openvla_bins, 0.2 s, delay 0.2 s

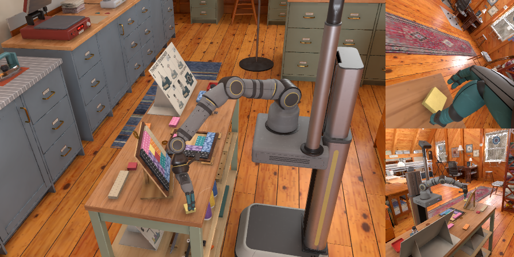R -14 273 1349, 5 83 56, 24 53 -81, 63, tips 12 1 105, 18 77 106, 4 77 106. Base. Camera 1796, -5 -83 -55

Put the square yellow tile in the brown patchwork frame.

128 128 128 128 128 128 203 128 128 128 128 128 128 128 128 128 128 128 128
